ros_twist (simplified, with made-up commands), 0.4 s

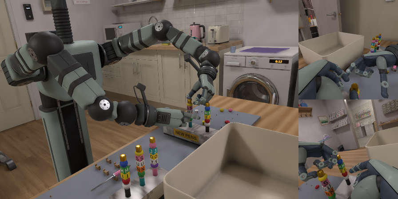R 609 60 114, -10 92 -37, 99 11 0, 59, tips 12 -10 103, 13 88 104, 6 37 62, -8 34 55. L 610 102 141, -36 -61 -70, -87 49 1, 12, tips 14 -22 91, 14 -57 91, 5 -37 62, -9 -34 56. Base. Camera 1003 -509 410, -65 69 -32, 74 67 -8

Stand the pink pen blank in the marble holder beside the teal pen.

right_twist: {linear: {x: -0.002, y: -0.006, z: 0.000}, angular: {x: 0.00, y: 0.00, z: 0.00}}
right_gripper: {position: 0.059}
right_thumb: {thumb_x: 0.000, thumb_y: 0.007, thumb_z: 0.003}
right_index: {index_x: 0.000, index_y: -0.004, index_z: 0.003}
right_middle: {middle_x: 0.000, middle_y: 0.000, middle_z: 0.000}
right_ring: {ring_x: 0.000, ring_y: 0.000, ring_z: 0.000}
left_twist: {linear: {x: 0.002, y: 0.001, z: 0.005}, angular: {x: 0.00, y: 0.00, z: 0.00}}
left_gripper: {position: 0.012}
left_thumb: {thumb_x: 0.000, thumb_y: 0.000, thumb_z: 0.000}
left_index: {index_x: 0.000, index_y: 0.000, index_z: 0.000}
left_middle: {middle_x: 0.000, middle_y: 0.000, middle_z: 0.000}
left_ring: {ring_x: 0.000, ring_y: 0.000, ring_z: 0.000}
cmd_vel: {linear: {x: 0.000, y: 0.000}, angular: {z: 0.000}}
